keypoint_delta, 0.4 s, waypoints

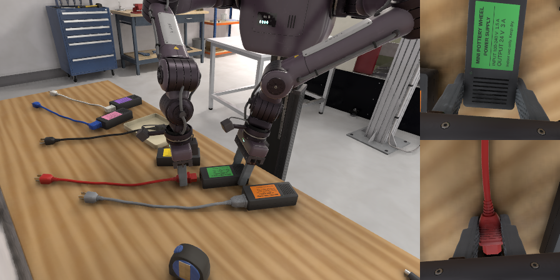R -60 454 569, 5 100 1, -22 0 98, 25. L 98 453 593, -24 97 -5, -20 0 98, 58. Base. Camera 472, 2 50 86, 100 -4 0

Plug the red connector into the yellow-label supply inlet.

R489492498500499526512499478 L500501499497499519504500484 B500500500
